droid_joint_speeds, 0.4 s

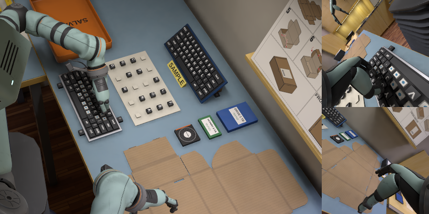R joints 71 96 -38 138 -132 92 -140, 445 -260 202, 0 0 -100, 100 0 0, 81, tips 13 -10 103, 18 89 104, 3 90 105. L joints 32 66 -24 124 109 -78 -11, 410 200 19, 1 0 -100, -18 98 0, 6, tips 15 -25 91, 15 -50 92, 6 -37 58. Torso joints 161. Base. Camera 238 -795 1393, 21 56 -80, 96 -26 7

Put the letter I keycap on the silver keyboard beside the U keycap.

[0.00, 0.00, 0.00, 0.00, 0.00, 0.00, 0.00, 0.00, 0.000, 0.000, 0.000, 0.000, 0.000, 0.000, 0.000, 0.000, 0.000, -0.02, -0.02, -0.01, -0.01, -0.03, 0.01, -0.02, 1.00, 0.000, 0.000, 0.000, 0.000, 0.000, 0.000, 0.000, 0.000, 0.000, 0.000, 0.000, 0.000, 0.000]
